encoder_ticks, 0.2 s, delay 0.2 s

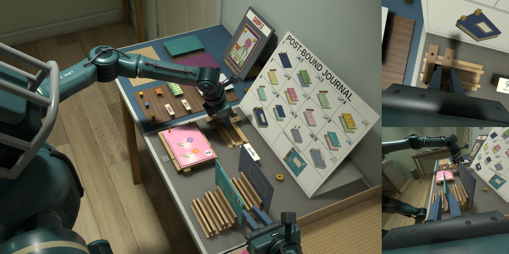R joints 41 36 -15 81 -68 90 -66, 512 -183 146, 1 95 -30, 100 0 4, 18. L joints 87 30 -95 62 78 -66 -144, 662 226 23, 34 1 -94, 1 -100 -1, 19. Torso joints 300. Base. Camera 146 -652 1021, 29 64 -71, 92 -40 0
2517,2452,1876,2969,1273,3076,1293,18,3033,2386,968,2752,2941,1292,407,19,300,0,0,2048

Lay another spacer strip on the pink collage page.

2517,2452,1876,2970,1272,3076,1294,18,3072,2424,984,2824,2945,1241,431,0,300,0,0,2048
